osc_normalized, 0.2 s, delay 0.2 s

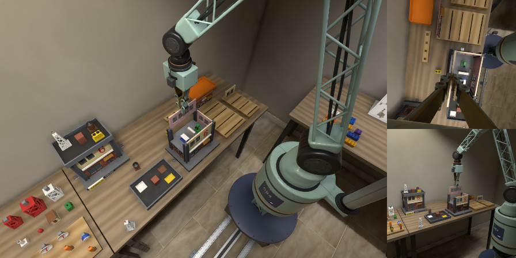R 333 -511 256, 0 0 -100, -19 98 0, 5. Base. Camera 640 36 930, -33 -49 -80, -83 55 1

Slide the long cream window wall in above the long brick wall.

[0.000, 0.000, 0.000, 0.000, 0.000, 0.000, 1.00, 0.000, 0.000, 0.000]
